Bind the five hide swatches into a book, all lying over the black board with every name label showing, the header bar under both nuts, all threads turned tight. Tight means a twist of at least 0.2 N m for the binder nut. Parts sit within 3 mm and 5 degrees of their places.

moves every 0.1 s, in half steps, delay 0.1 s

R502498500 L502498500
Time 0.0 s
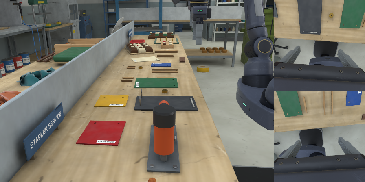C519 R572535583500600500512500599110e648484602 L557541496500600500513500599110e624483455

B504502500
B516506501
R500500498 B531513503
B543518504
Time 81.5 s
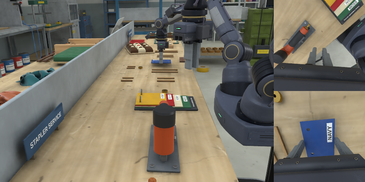C519 R538589641500600500512500599087e598500599 L539549431500600500583500556016e616485418

R493442406500526500500
R492468382500532498500
R492486370500536500500
R490498368498536500500
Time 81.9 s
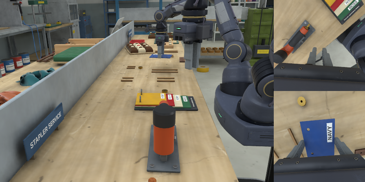C519 R535581619500600501533499594087e602492590 L539549431500600500583500556016e615485418

R490498368498536500500
R490498370498536500500
R490498368500538500500
R490500370500536500500
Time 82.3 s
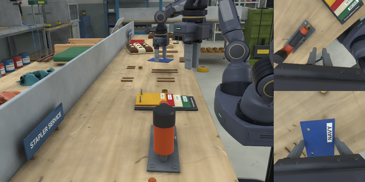C519 R532581592500600501556500583087e603489584 L539549431500600500583500556016e615485418

R490500368500536500500
R490498372498536500500
R490498370498538502500
R490498370498538502500
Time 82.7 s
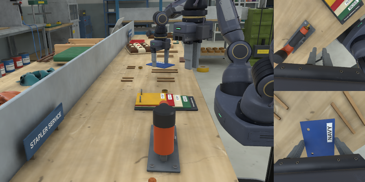C519 R529581565500600501575500566087e598488580 L538549431500600500583500556016e615485418

R490500372498536500500e456504473
R488498370498538500500e448506467
R488498370500538500500e447506457
R490498370500536500500
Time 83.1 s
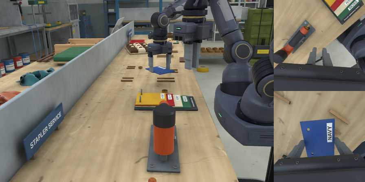C519 R526581538500600500590499544087e588489572 L538549431500600500583500556016e615485418

R490498372500536502500
R490498370498536502500
R490498368498538502500
R490500370498538500500
